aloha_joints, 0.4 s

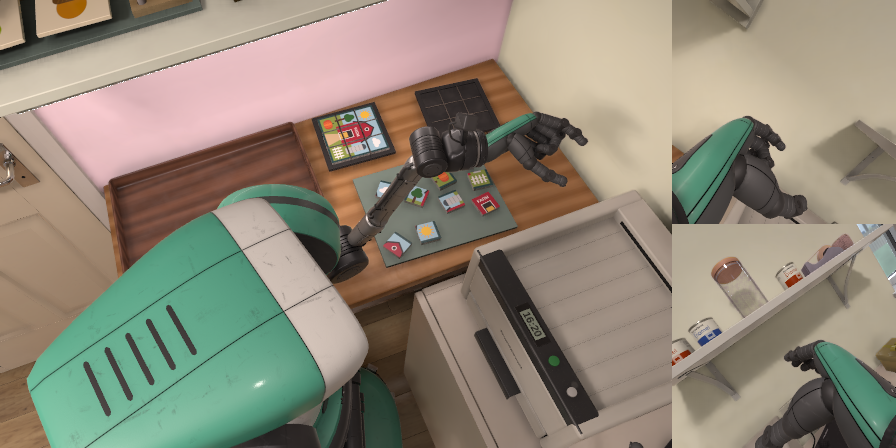R joints 13 9 3 134 26 -52 66, 518 -149 379, 60 79 -15, 79 -56 26, 96, tips 15 -12 123, 21 106 124, 4 106 125, -13 107 122, -28 104 102. L joints 14 14 22 141 22 -71 75, 488 308 397, 82 -53 -23, -56 -82 -13, 44, tips 15 -5 125, 15 -84 126, 6 -43 74, -10 -40 66, -21 -39 60. Torso joints 325. Base. Camera 152 -181 1096, -4 50 -87, 100 -4 -7
[0.249, 0.240, 0.379, 2.457, 0.381, -1.239, 1.314, 0.45, 0.015, -0.005, 0.125, 0.015, -0.084, 0.126, 0.006, -0.043, 0.074, -0.010, -0.040, 0.066, -0.021, -0.039, 0.060, 0.225, 0.155, 0.046, 2.341, 0.461, -0.911, 1.147, 1.00, 0.015, -0.012, 0.123, 0.021, 0.106, 0.124, 0.004, 0.106, 0.125, -0.013, 0.107, 0.122, -0.028, 0.104, 0.102, 0.325, 0.000, 0.000, 0.000]

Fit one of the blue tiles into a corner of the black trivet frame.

[-0.061, 0.246, 0.483, 2.442, 0.452, -1.026, 1.260, 0.41, 0.015, -0.008, 0.125, 0.015, -0.085, 0.126, 0.006, -0.043, 0.074, -0.010, -0.040, 0.065, -0.022, -0.039, 0.059, 0.225, 0.154, 0.045, 2.343, 0.458, -0.912, 1.148, 1.00, 0.015, -0.012, 0.123, 0.021, 0.106, 0.124, 0.004, 0.106, 0.125, -0.013, 0.107, 0.122, -0.028, 0.104, 0.102, 0.325, 0.000, 0.000, 0.000]
